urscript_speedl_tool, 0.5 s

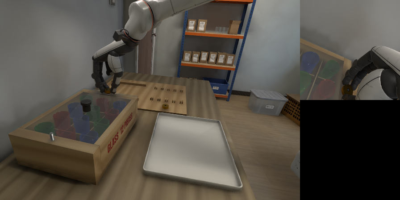R -145 253 631, -1 100 -1, -88 0 48, 17, tips 17 46 175, 34 84 177, 8 85 177, -14 61 79, -31 60 72. Base. Camera 376, 2 42 91, 100 -6 0

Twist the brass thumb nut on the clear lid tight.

speedl(in_tool([0.002, -0.001, 0.000, -0.01, 0.01, 0.30]), a=5)
rq_move(251)
set_thumb([0.003, 0.000, 0.000])
set_index([0.000, -0.002, 0.001])
set_middle([0.000, 0.000, 0.000])
set_ring([0.000, 0.000, 0.000])
set_little([0.000, 0.000, 0.000])
set_base([0.000, 0.000, 0.000])
